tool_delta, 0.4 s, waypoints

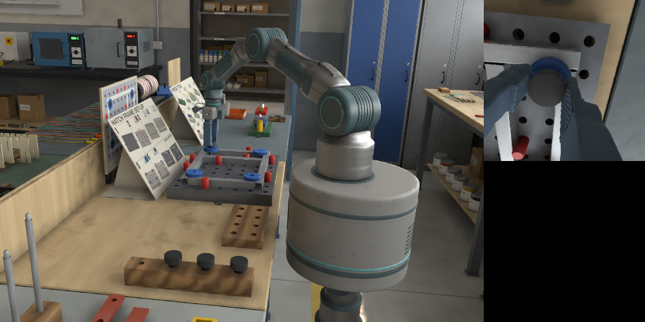R -106 501 1803, -1 100 0, 32 0 95, 39. Base. Camera 598, 1 31 95, 100 -2 0

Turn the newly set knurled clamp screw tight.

R496502501500500521489 B500500500
